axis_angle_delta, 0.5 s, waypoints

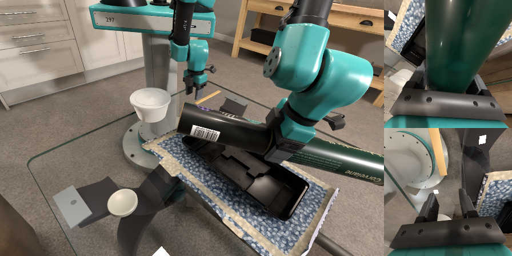R 200 179 70, -1 0 -100, 65 76 0, 45. L 636 370 193, -16 -16 -97, 98 -11 -14, 72. Camera 975 165 502, -77 2 -63, -3 100 7

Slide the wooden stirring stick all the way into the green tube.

right position: -1.3 0.7 -2.6; rotation: 0.47 0.44 -0.76 0.2; gripper: 3.4
left position: 0.0 0.0 0.0; rotation: -0.27 -0.96 -0.01 0.3; gripper: 6.3
